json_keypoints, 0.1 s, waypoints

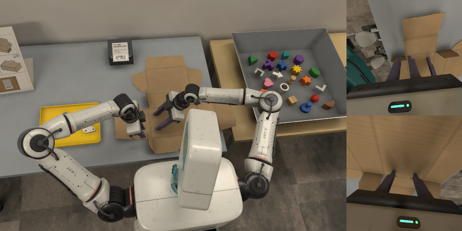R 440 38 19, 0 51 -86, -100 0 0, 63. L 356 114 102, 2 -24 -97, 100 0 1, 24. Base. Camera -154 149 1250, 44 -14 -89, -15 -99 8
{"right": {"points": [439.4, -23.3, 122.3, 481.2, 38.1, 19.2, 397.9, 37.8, 19.0]}, "left": {"points": [354.1, 143.0, 218.9, 378.1, 114.6, 102.7, 333.8, 114.4, 102.1]}, "base": [0.0, 0.0, 0.000]}

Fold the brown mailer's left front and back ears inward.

{"right": {"points": [437.3, -22.7, 111.4, 478.9, 37.4, 7.4, 394.9, 36.3, 7.1]}, "left": {"points": [325.1, 148.8, 175.5, 348.1, 108.7, 62.5, 303.7, 108.8, 62.2]}}
